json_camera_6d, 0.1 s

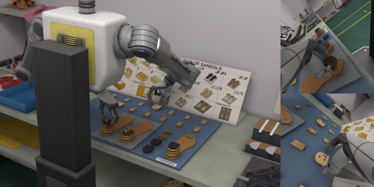R 95 51 2198, -2 91 41, -85 -23 48, 64, tips 12 11 134, 26 91 136, 7 92 135, -11 44 71. L -159 136 1905, -2 92 39, -85 -23 48, 42, tips 14 -21 134, 26 -79 135, 6 -79 135, -11 -46 60. Base. Camera 989, 3 -91 -41
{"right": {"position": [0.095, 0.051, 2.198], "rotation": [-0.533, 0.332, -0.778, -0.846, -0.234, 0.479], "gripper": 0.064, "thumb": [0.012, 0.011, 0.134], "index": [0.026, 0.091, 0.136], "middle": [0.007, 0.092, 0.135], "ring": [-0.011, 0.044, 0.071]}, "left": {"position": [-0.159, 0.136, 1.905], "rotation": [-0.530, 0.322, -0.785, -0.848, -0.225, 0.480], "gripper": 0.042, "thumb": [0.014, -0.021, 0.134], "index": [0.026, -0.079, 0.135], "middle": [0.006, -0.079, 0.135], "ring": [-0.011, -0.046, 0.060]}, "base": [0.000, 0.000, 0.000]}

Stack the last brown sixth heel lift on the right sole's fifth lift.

{"right": {"position": [0.095, 0.051, 2.198], "rotation": [-0.533, 0.332, -0.778, -0.846, -0.234, 0.479], "gripper": 0.064, "thumb": [0.012, 0.011, 0.134], "index": [0.026, 0.091, 0.136], "middle": [0.007, 0.092, 0.135], "ring": [-0.011, 0.044, 0.071]}, "left": {"position": [-0.159, 0.141, 1.907], "rotation": [-0.529, 0.317, -0.787, -0.848, -0.220, 0.482], "gripper": 0.027, "thumb": [0.012, -0.042, 0.129], "index": [0.024, -0.068, 0.133], "middle": [0.006, -0.068, 0.132], "ring": [-0.011, -0.046, 0.061]}, "base": [0.000, 0.000, 0.000]}
